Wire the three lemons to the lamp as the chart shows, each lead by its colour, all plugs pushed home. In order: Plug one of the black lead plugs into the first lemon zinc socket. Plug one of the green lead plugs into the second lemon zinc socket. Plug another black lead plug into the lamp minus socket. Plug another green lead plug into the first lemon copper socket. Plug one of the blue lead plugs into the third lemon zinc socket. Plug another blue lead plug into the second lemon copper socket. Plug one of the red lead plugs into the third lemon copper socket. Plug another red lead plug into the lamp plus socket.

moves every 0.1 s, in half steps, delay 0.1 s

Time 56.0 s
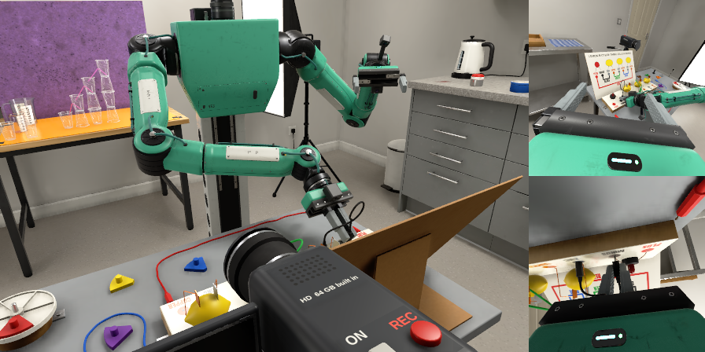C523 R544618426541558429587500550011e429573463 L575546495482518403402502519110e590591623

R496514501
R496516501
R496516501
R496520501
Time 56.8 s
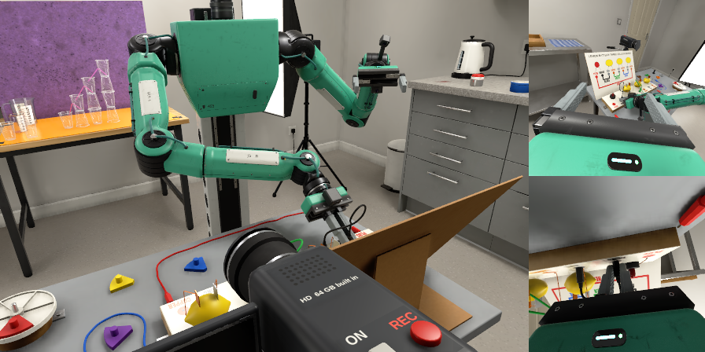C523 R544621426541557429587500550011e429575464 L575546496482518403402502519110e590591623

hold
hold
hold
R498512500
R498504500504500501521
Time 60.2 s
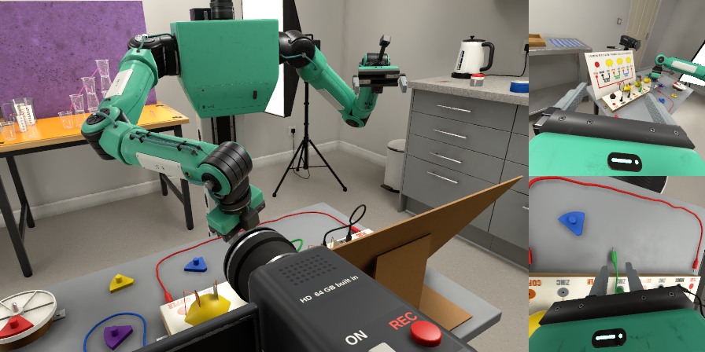C523 R485612413507593536566468568032e409558453 L575546495482519403402502519110e590591623

hold
hold
R497508503
R498518507
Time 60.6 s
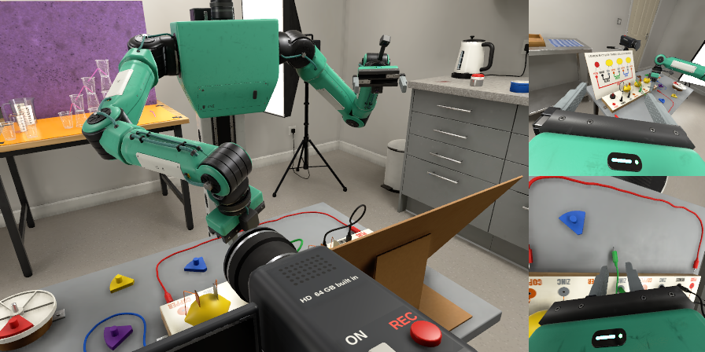C523 R485613413507593535566469568032e408559453 L575546495482519403402502519110e590591623

R499536511500500498500
R501550514
R500556516498502499500
R500550516
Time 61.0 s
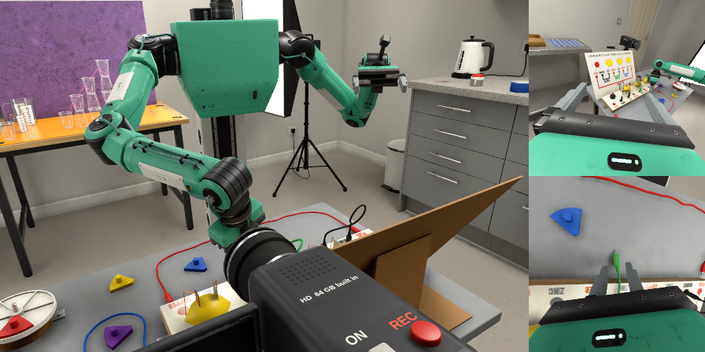C523 R485622416508593535566469568032e408564455 L575546495482519403402502519110e590591623

R500538515e500514506
R500526510
R499512504
R499506504
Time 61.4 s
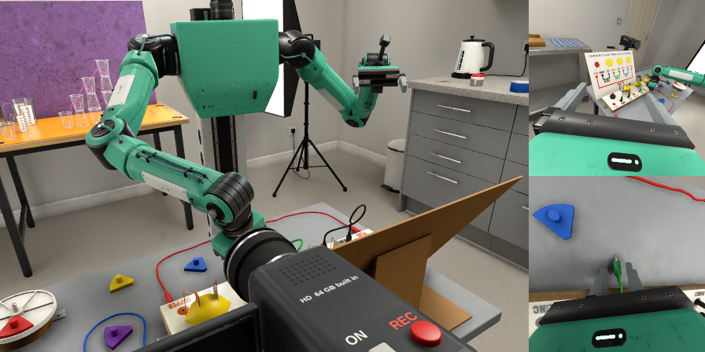C523 R486629418508594534566469568032e408566456 L575546495482519403402502519110e590591623

hold
hold
R499502502500500500467
hold
hold
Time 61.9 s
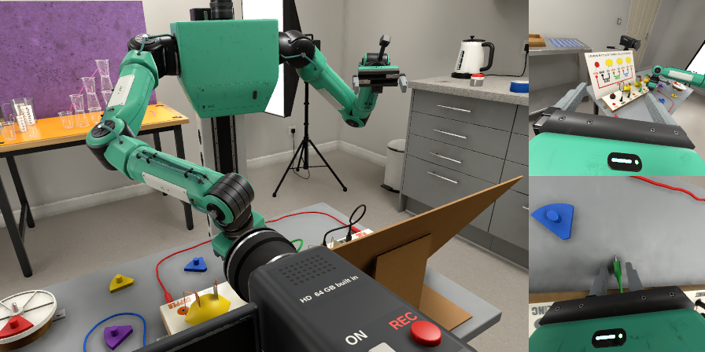C523 R486629418508594534566470568020e408566456 L575546495482519403402502519110e590591623

hold
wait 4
R498490500
R498482500
R501472498492502502500
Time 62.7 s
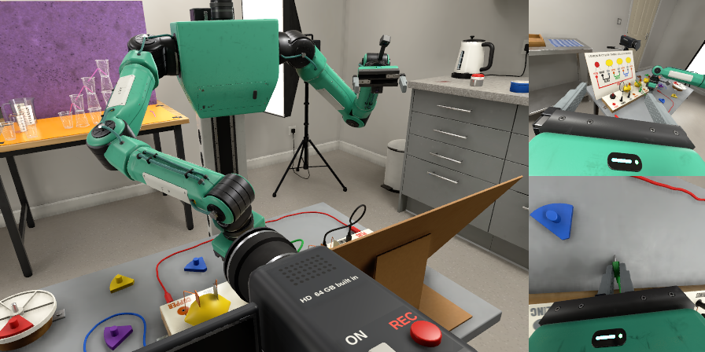C523 R486628418508594534566469568011e407566456 L575546495482519403402502519110e590591623

R507466496485502506500
R519462493470506512500
R529464491456510515500
R538472488443514510500
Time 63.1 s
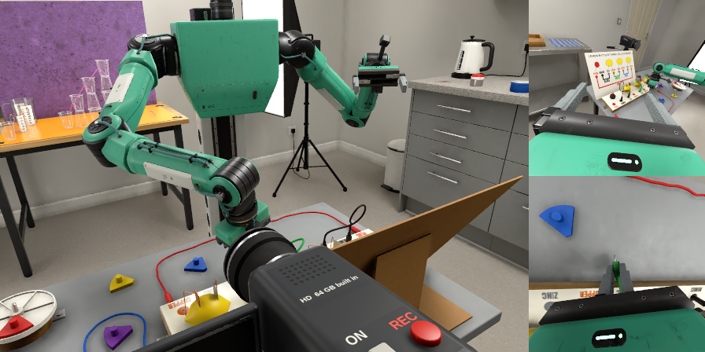C523 R489622417503598519570484570011e407562454 L575546495482519403402502519110e590591623

R546476486435516502500
R550476487432516490500e498494499
R552474487433516480500e494502501
R555472488436514467500e487518507
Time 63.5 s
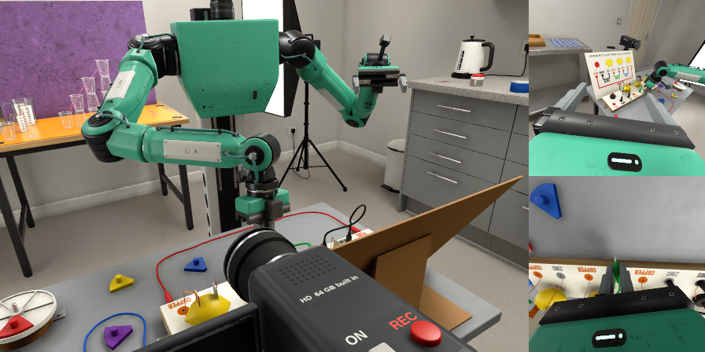C523 R499617414504596472578515561011e406560453 L575546495482518403402502519110e590591623

R555472490440510457500e483530513
R552476493449504451500e478540518
R546484493459502451500e479546522
R534500496471500460500
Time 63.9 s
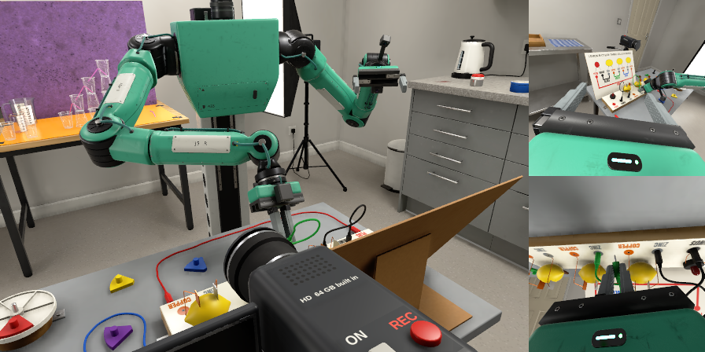C523 R511612412528572437586511550011e402568457 L575546495482518403402502519110e590591623

R521508495481498472500
R509514496490498484500
R501512498496500491500
R498506499
